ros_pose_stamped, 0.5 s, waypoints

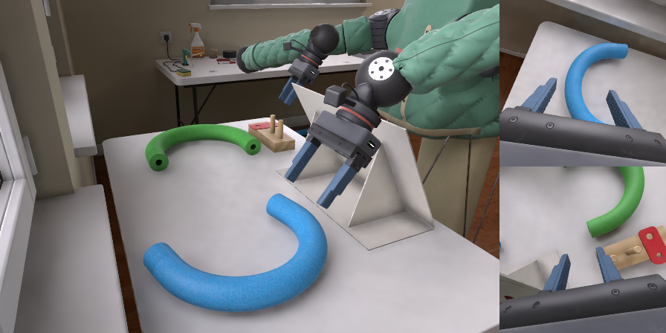R 568 -13 191, 54 -2 -84, -4 -100 0, 44. L 755 561 207, 62 10 -78, 18 -98 2, 84. Base. Camera 1001 1051 497, -26 -87 -43, -96 28 0
right_pose: {position: {x: 0.5680, y: -0.0133, z: 0.1914}, orientation: {x: 0.959, y: -0.017, z: 0.283, w: 0.006}}
right_gripper: {position: 0.0443}
left_pose: {position: {x: 0.7554, y: 0.5611, z: 0.2066}, orientation: {x: -0.940, y: -0.089, z: -0.330, w: 0.021}}
left_gripper: {position: 0.0840}
base: {forward: 0.0000, left: 0.0000, turn_left: 0.000}

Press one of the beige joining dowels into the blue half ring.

right_pose: {position: {x: 0.5216, y: -0.0561, z: 0.1187}, orientation: {x: 0.880, y: -0.270, z: 0.374, w: 0.114}}
left_pose: {position: {x: 0.7862, y: 0.5779, z: 0.0979}, orientation: {x: -0.942, y: -0.147, z: -0.297, w: 0.046}}
base: {forward: 0.0000, left: -0.0001, turn_left: 0.000}
